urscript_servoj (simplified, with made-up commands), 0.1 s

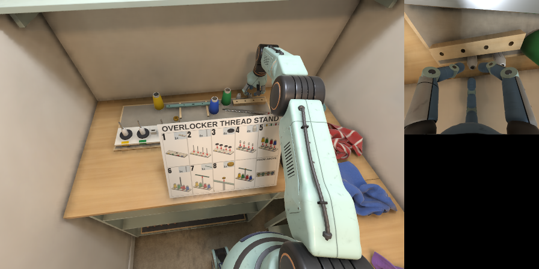R joints 11 67 39 2 55 -61, 744 -147 68, 25 -4 -97, 64 76 13, 31, tips 0 -24 145, 20 11 145, -20 12 145. Torso joints 315. Base. Camera 41 201 707, 58 -7 -81, -12 -99 0
servoj([0.1961, 1.1677, 0.6780, 0.0279, 0.9613, -1.0623])
rq_move(200)
set_thumb([0.000, -0.024, 0.145])
set_index([0.020, 0.011, 0.145])
set_middle([-0.020, 0.012, 0.145])
set_torso([0.315])
set_base([0.000, 0.000, 0.0000])

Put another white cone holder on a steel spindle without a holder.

servoj([0.1958, 1.1881, 0.6793, 0.0284, 0.9388, -1.0629])
rq_move(206)
set_thumb([0.000, -0.023, 0.146])
set_index([0.019, 0.011, 0.145])
set_middle([-0.019, 0.011, 0.145])
